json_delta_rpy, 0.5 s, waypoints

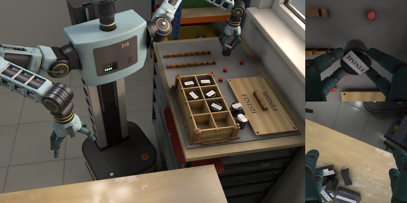R 363 -303 207, 0 0 -100, 0 100 0, 112, tips 19 -66 131, 19 66 131, -19 66 131, -19 -66 131. L 120 681 114, 0 0 -100, 39 92 0, 34, tips 19 25 130, 19 -26 131, -19 -25 131, -19 24 131. Base. Camera 956 -367 980, -58 38 -72, 53 85 2

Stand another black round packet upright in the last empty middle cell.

{"right": {"position": {"x": -0.1, "y": -0.4, "z": 0.1}, "rotation": {"roll": 0.1, "pitch": 0.0, "yaw": 0.0}}, "left": {"position": {"x": 58.4, "y": -93.3, "z": 60.3}, "rotation": {"roll": -0.2, "pitch": 0.0, "yaw": 0.0}, "grip": 0.17, "thumb": {"thumb_x": 0.0, "thumb_y": -9.5, "thumb_z": -2.5}, "index": {"index_x": 0.0, "index_y": 17.1, "index_z": -5.0}, "middle": {"middle_x": 0.0, "middle_y": 14.5, "middle_z": -4.5}, "ring": {"ring_x": 0.0, "ring_y": -16.0, "ring_z": -5.0}}, "base": {"forward": -0.2, "left": 0.1, "turn_left": 0.0}}
